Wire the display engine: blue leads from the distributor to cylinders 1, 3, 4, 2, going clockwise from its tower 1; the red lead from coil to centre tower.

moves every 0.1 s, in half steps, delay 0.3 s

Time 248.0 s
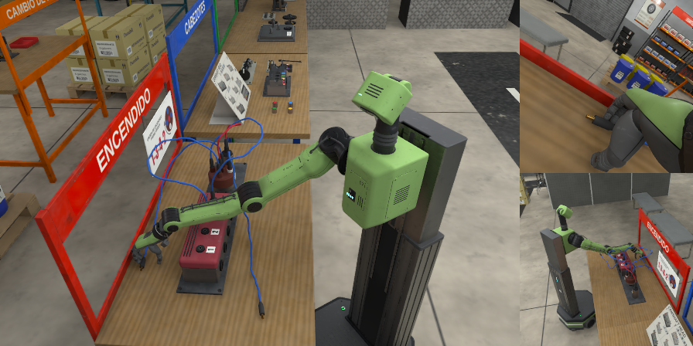C536 R387785504496600495401496512056t515511624i521581625m504582625r488586622e485726521

Ri500495500m500495500r500495500
Rt500504500i500495500m500496500r500495500
Rt500504500i500496500m500496500r500495500
Rt500504500i500496500m500496500r500495500
Rt500504500i500496500m500496500r500495500
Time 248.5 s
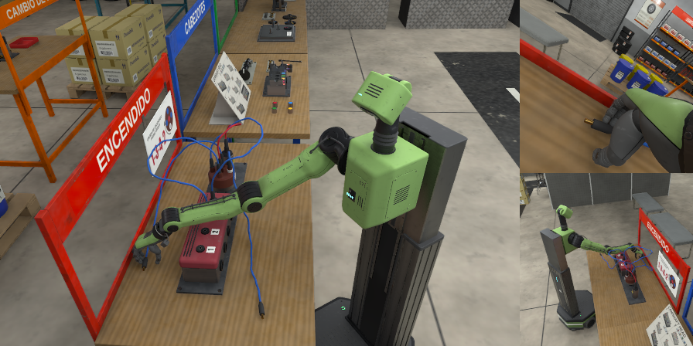C536 R387785504496600495401496512043t515516624i521573625m504575625r488579622e485726521

Rt500504500i500496500m500496500r500495500
Rt500504500i500496500m500496500r500495500
Rt500504500i500496500m500496500r500495500
Rt500504500i500496500m500495500r500495500
Rt500504500i500496500m500495500r500495500
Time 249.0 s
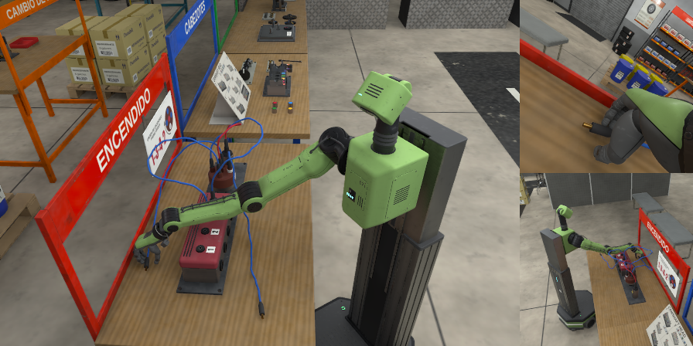C536 R387785504496600495401496512033t515520624i521568625m504570625r488572622e485726521

Rt500505500i500496500m500495500r500495500
Rt500505500i500495500m500495500r500495500
Rt500505500i500495500m500495500r500495500
Rt500505500i500495500m500495500r500495500
Rt500505500i500495500m500495500r500494500
